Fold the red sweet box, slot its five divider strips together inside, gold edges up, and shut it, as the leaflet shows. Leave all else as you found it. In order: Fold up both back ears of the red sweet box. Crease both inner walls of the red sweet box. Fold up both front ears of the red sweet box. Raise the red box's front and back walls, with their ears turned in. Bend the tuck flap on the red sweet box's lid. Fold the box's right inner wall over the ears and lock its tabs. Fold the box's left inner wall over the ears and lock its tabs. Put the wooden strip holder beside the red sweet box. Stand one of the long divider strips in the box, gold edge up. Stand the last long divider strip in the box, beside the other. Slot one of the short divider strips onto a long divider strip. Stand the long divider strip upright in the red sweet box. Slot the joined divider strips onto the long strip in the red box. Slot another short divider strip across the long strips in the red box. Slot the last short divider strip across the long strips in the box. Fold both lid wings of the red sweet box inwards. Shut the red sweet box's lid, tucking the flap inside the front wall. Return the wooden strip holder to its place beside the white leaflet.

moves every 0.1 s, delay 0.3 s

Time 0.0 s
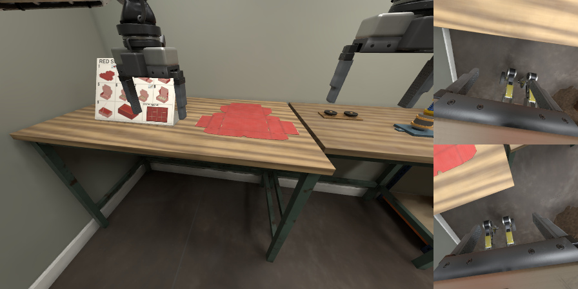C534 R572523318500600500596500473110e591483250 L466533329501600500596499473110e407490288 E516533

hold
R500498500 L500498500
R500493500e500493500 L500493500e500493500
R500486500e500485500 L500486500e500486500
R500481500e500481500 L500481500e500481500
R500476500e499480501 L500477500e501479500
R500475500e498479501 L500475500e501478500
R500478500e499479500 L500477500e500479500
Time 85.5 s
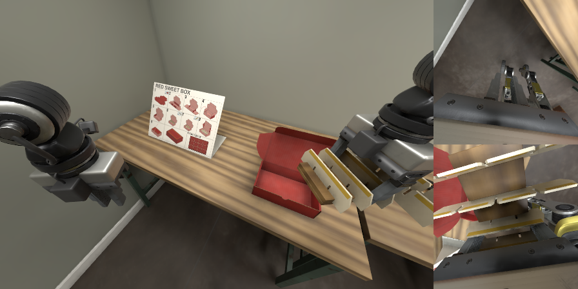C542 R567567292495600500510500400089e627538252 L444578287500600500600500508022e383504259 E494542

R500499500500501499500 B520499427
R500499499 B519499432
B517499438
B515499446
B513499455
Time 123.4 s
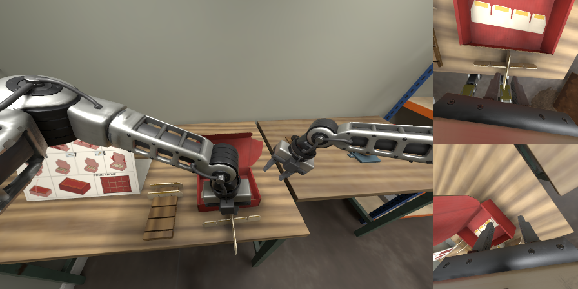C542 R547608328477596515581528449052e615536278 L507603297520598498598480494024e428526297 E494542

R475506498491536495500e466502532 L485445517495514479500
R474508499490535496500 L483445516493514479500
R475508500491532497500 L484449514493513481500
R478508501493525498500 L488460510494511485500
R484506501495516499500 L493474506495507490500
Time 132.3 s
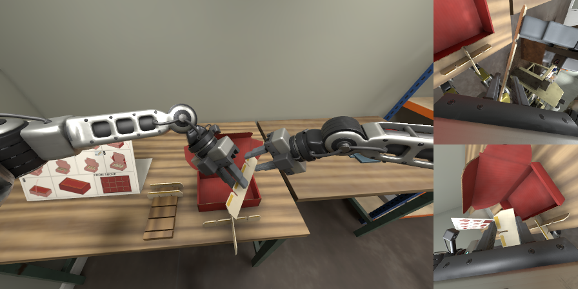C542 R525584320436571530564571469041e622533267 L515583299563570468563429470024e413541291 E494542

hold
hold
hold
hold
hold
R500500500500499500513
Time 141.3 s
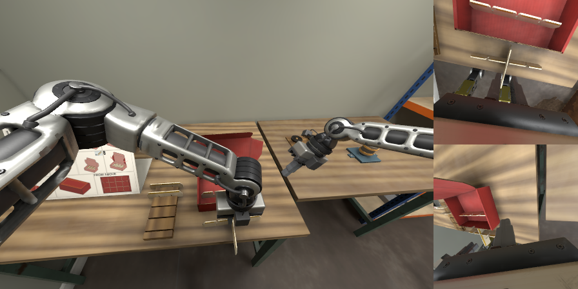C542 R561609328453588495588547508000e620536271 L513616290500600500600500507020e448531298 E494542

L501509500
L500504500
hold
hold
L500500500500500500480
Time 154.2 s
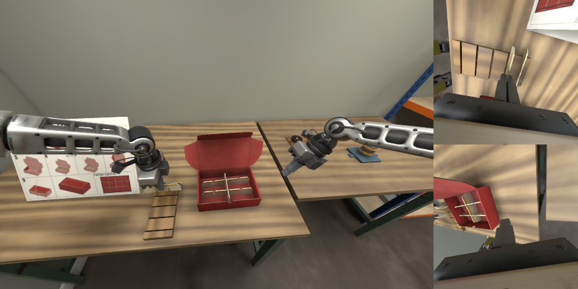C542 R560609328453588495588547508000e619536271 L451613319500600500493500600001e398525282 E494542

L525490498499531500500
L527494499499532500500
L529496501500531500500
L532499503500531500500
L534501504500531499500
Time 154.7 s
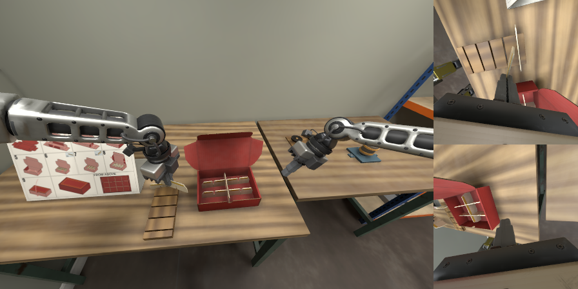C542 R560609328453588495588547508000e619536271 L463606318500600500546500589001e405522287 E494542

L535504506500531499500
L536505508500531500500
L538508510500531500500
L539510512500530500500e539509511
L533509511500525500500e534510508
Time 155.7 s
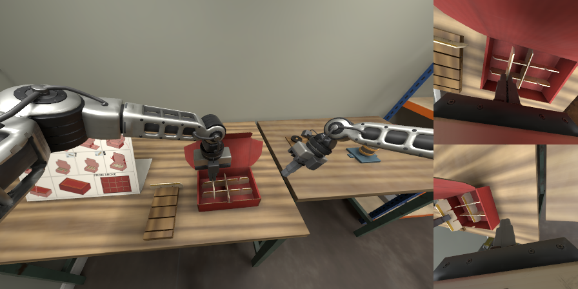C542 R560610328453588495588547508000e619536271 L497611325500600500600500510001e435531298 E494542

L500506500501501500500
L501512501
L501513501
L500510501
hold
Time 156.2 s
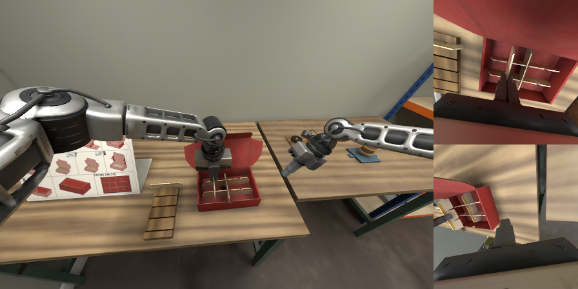C542 R560610328453588495588547508000e619536271 L497614326500600500600500509001e436533298 E494542

hold
L500500500
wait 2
L500502500
L500504500
L500505500
L500505500
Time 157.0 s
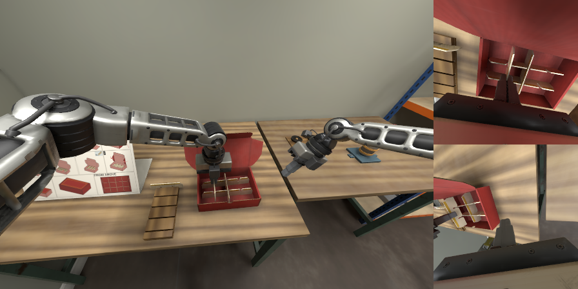C542 R560610328453588495588547508000e619536271 L497617326500600500600500509001e436535298 E494542

L500505500
L500505500
L500505500
L500506500
L500507500
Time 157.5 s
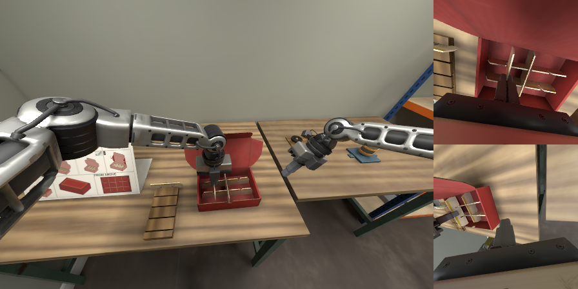C542 R560610328453588495588547508000e619536271 L497620326500600500600500509001e437536298 E494542

L500506500
L500505500
L500505499
L500505499
L500506500
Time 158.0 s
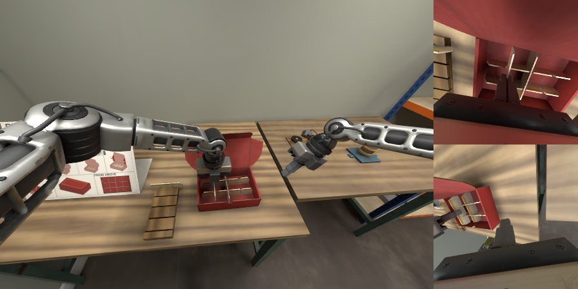C542 R560610328453588495588547508000e619536271 L497622326500600501600500509001e437538298 E494542

L500506500
L500505500
L500505500
L500504500
L500503500
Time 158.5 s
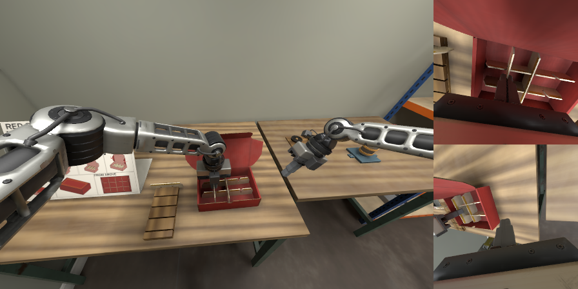C542 R560610328453588495588547508000e619536271 L497625326500600501600500509001e438540298 E494542

hold
hold
hold
L500501499500501500500
L500501499500503500500
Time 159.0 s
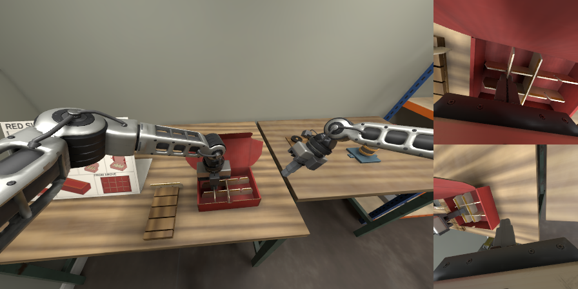C542 R560610328453588495588547508000e619536271 L497627326500600501600500509001e438541298 E494542

L500501498500504500500
L500502498
L500503499500500500500
L500505499499498500500
L500506500499497500500
L500505500500497500500
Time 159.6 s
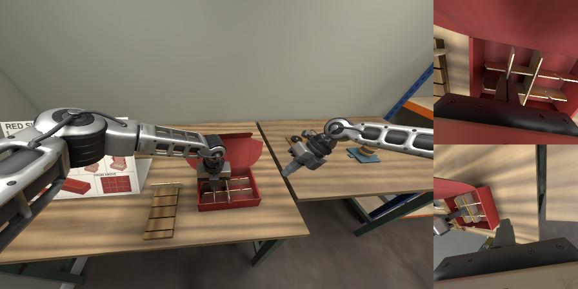C542 R560610328453588495588547508000e619536271 L497627325500600501600500505001e438541298 E494542

L500504500
hold
hold
L500502500
L500501500500500500514
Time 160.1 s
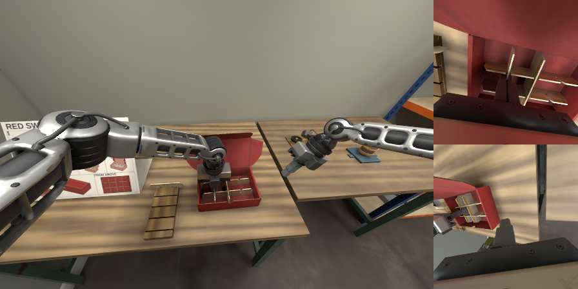C542 R560610328453588495588547508000e619536272 L497629325500600501600500509001e438542298 E494542

L500500500
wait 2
L500499500
L500494500
L500489501
L500485501
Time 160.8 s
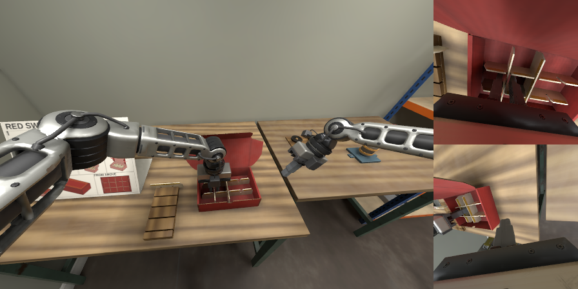C542 R560610328453588495588547508000e619536271 L497629325500600501600500509015e438542298 E494542

L500482500
L500477500
L497475499500498500505
L485479493500487500500
L472485487500475500500e471482495
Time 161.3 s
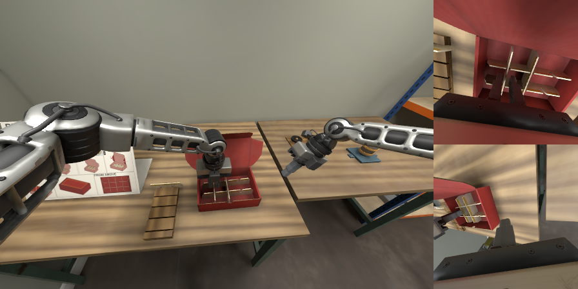C542 R560610328453588495588547508000e619536271 L497619325500600501600500509015e436536298 E494542

L466490487499469500500e468485493
L467492490499468500500e468489491
L467494494500468500500e470492490
L467496498500469500500e472492489
L467498501500469500500
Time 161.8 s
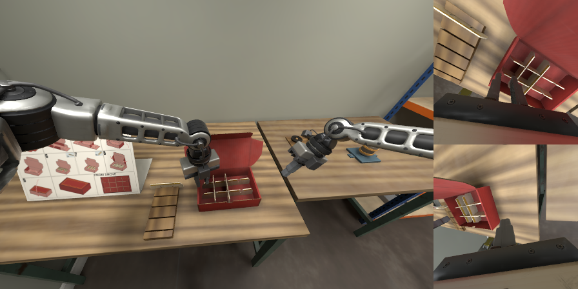C542 R560610328453588495588547508000e619536271 L483611320500600500586500550020e422528295 E494542

L467500503500469500500
L467503507499469500500
L467506510499468500500
L467509513500468500500
L469510516500470500500
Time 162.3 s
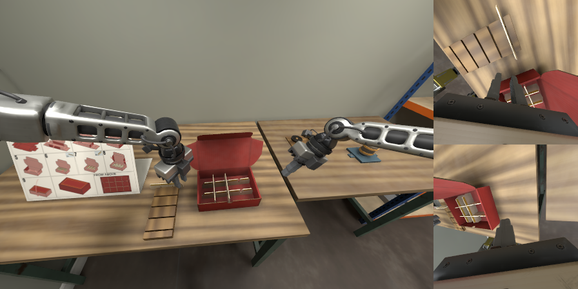C542 R560609328453588495588547508000e619536271 L465610321500600500543500590020e407526289 E494542

L475509515500476501500
L483508512500483501500
L492505506500491500500
hold
hold
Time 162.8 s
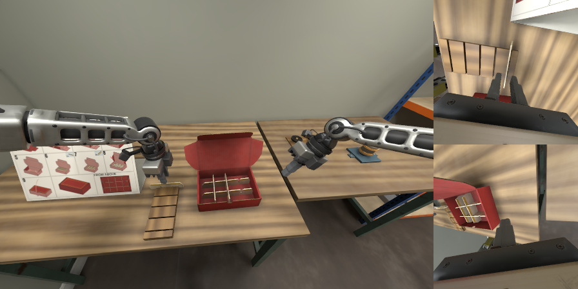C542 R560609328453588495588547508000e619536271 L450615328500600500494500600020e402529285 E494542

hold
hold
L500511498
L501522496e504508503
L500524497
L500520500
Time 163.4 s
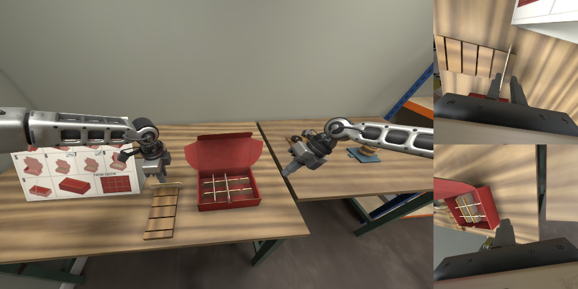C542 R560609328453588495588547508000e619536271 L450616329500600500492500600020e401529285 E494542

L500514499
L500507500
hold
L500501500
L500500500500500500480
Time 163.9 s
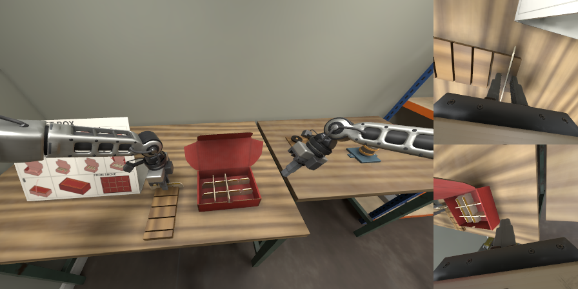C542 R560610328453588495588547508000e619536271 L450627328500600500492500600020e404535287 E494542

hold
hold
hold
hold
hold
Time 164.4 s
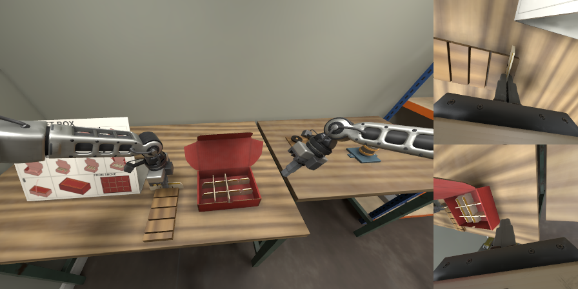C542 R560610328453588495588547508000e619536271 L450627328500600500492500600001e404535287 E494542

L500494500
L500487500
L500481500
L500477500
L500474500
L504472499500502500500
L520474492500513500500
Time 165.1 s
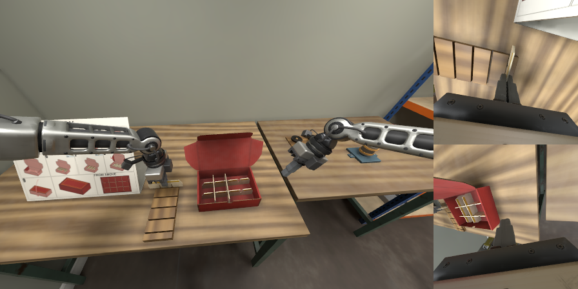C542 R560610328453588495588547508000e619536271 L450620328500600500492500600001e402531286 E494542

L538478484500525500500
L549483483500531500500e525488514
L552488484500532500500
L554493487500532500500
L555497489499531500500
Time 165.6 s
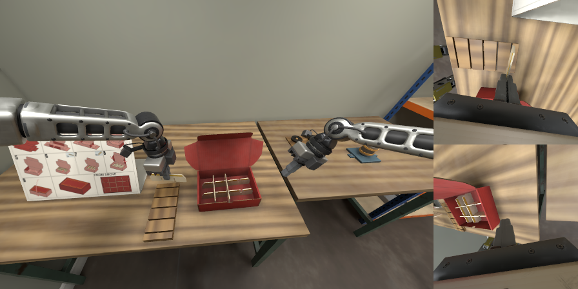C542 R560610328453588495588547508000e619536271 L461607323500600500518500598001e407523288 E494542

L556501494499531500500
L556504498500531500500
L555506503500531499500
L553508509500532499500
L550511515500532499500
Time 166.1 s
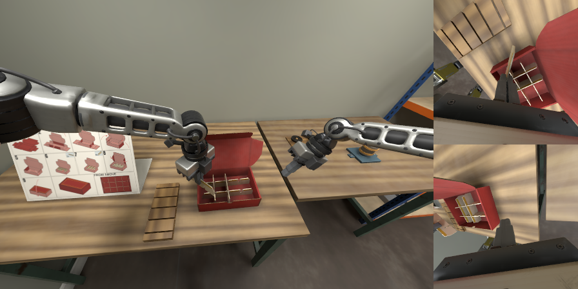C542 R560610328454588495588547508000e619536271 L491605318500600500571501571001e430526297 E494542

L545512520500530500500
L534510521501525500500
L522507518501518499500
L510504511501509499500
hold
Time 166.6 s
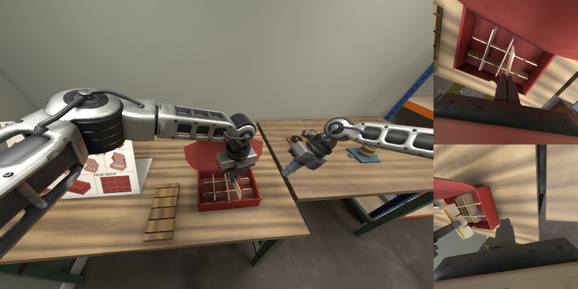C542 R560610328454588495588547508000e619536271 L519610324500600499598501520001e457535297 E494542

L500500502500500500500
L499500501500500500500
L500500500
L500501500
L500506499
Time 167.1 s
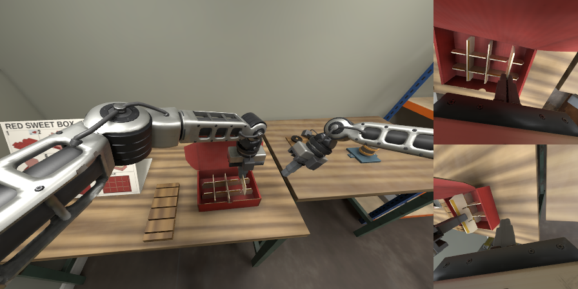C542 R560610328453588495588547508000e619536271 L523611328500600500600500508001e461537296 E494542

L500512497
L500513498
L500510501
hold
L500502500
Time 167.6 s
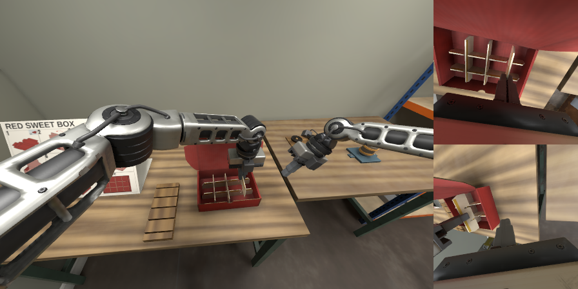C542 R560610328453588495588547508000e619536271 L523615327500600500600500508001e461540296 E494542

hold
hold
hold
L500502500
L499504500
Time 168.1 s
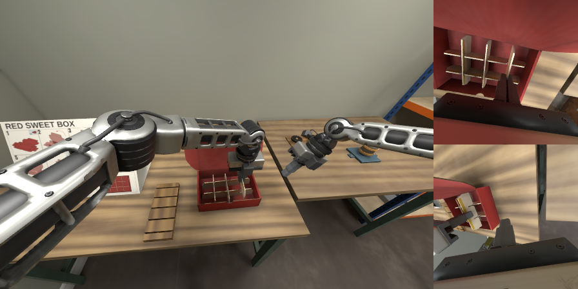C542 R560610328453588495588547508000e619536271 L523617328500600500600500508001e462541296 E494542

L499505500
L500505500
L500505500
L500505500
L500505500
L500506500
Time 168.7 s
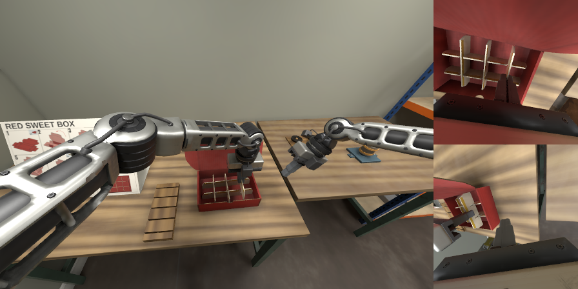C542 R560610328453588495588547508000e619536271 L523619328500600500600500508001e462542295 E494542

L500507500
L500507500
L499506500
L500505500
L500505500
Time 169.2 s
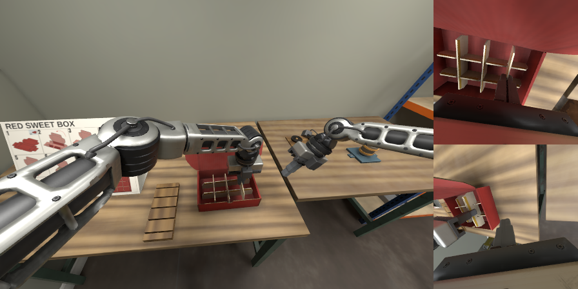C542 R560610328453588495588547508000e619536271 L523622328500600500600500508001e463544295 E494542

L500506500
L500506500
L500505500
L500505500
L500505500
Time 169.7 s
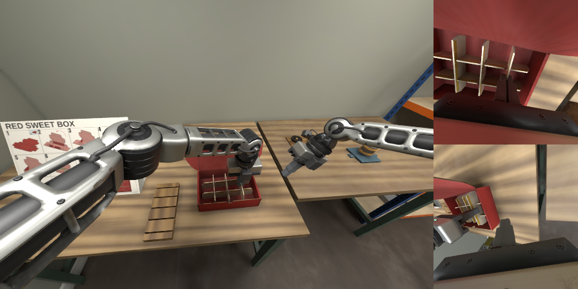C542 R560610328453588495588547508000e619536271 L523625328500600500600500508001e463546295 E494542

hold
hold
hold
L500503499
L500506499
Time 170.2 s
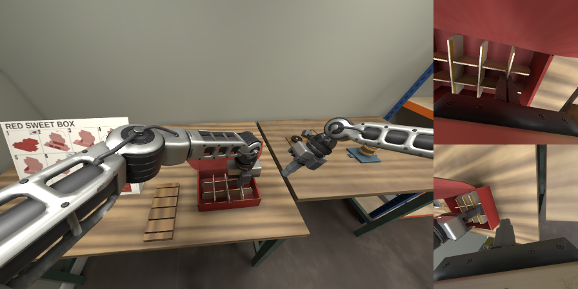C542 R560610328453588495588547508000e619536271 L523627328500600500600500508001e464547294 E494542

L500507500
L500506500
hold
hold
L500502500
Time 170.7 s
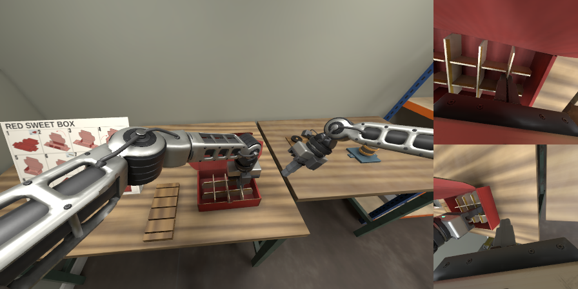C542 R561609328453588496588547508000e620536272 L523628328500600500600500508001e464548294 E494542

L499501500500500500514
L499500500
hold
hold
hold
L500495501
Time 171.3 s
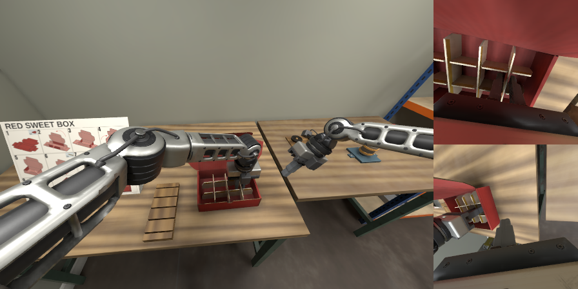C542 R560610328453588495588547508000e619536271 L522629328500600501600500508015e464548294 E494542

L500489500
L500484500
L500481500
L500478500
R500500500500501500530 L498475497499498500515
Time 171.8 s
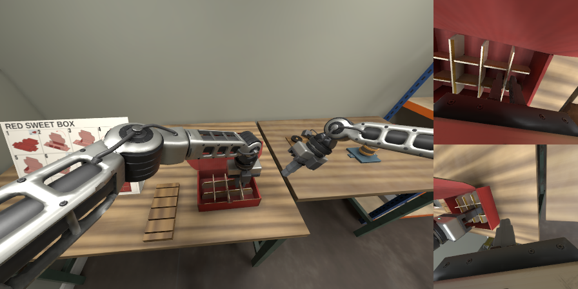C542 R560610328453588495588547508000e619536271 L522624328500600501600500508015e463545295 E494542

R501500503499506497500 L486472484496487501500e480477507
R501499507497512494500 L472471470494476502500e463472508
R500497511494519492500e498499504 L459474470493471502500e452475506
R501495514492525490500e493495513 L452477476492471501500
R500494516490528489500 L448480483492473500500
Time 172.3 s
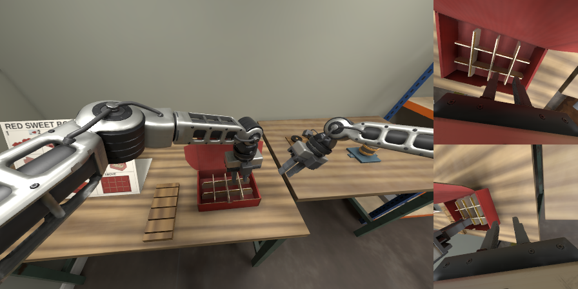C542 R561609329456590497590544502030e619536271 L518611323499600497598501521030e457537297 E494542

R499492517489529490500 L446483489492474500500
R498492516488528491500 L445486496492473499500
R497491515487528493500 L445488502492473498500
R495490516486529495500 L446490510492473497500
R493489516486529496500 L449492517493472497500e459498479
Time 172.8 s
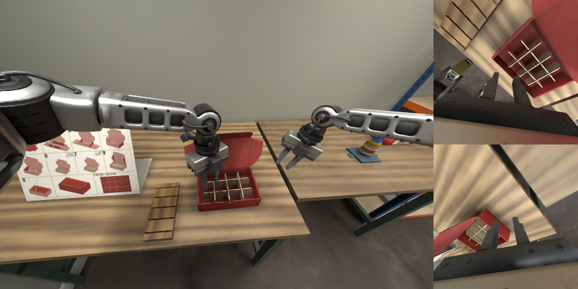C542 R561606338474596497582521447030e613533281 L488599313505598483571508570030e422526295 E494542

R491490515485528497500 L456495527493470496500
R489490515485528499500 L466497536493469495500
R487491515485528501500 L481500545494470494500
R486491515486527502500e479498515 L496502550496471494500
R486493513489522503500 L506503543497478496500
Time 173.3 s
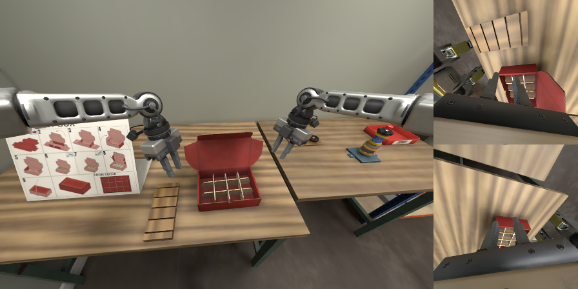C542 R557600346476596485548498412030e605531291 L464595323522595477530515594030e403526286 E494542

R488495511493515502500 L511503532499485497500
R493498506496508501500 L509502517
hold
L500500500500500500500
hold
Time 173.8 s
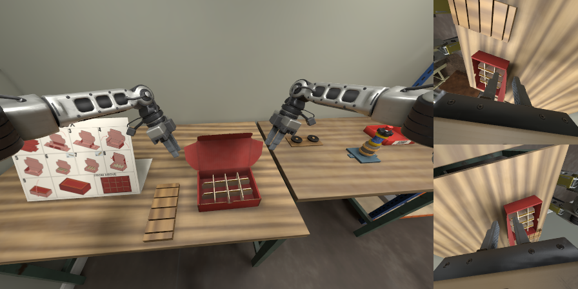C542 R550597353465591477509479403030e593532299 L464597345539591484491521597030e410533290 E494542

hold
hold
hold
R488500499498502500500 L513501502498499500500
R476500498497503499500 L524501504497498500500
R476501498498502499500 L524501503
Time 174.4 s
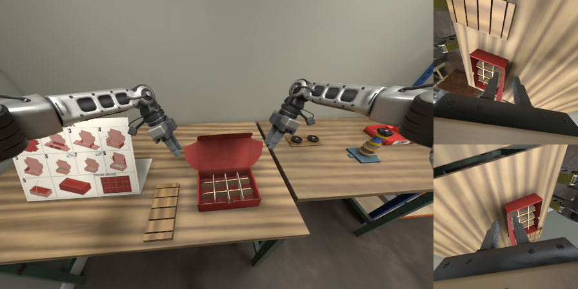C542 R550597353465591477509479403030e594532299 L464597345539591484491521597030e410533291 E494542

R483500499 L517500502499499500500
R491500499 L509499501
R497500500
hold
R500500500500500500470 L499500500500500500470
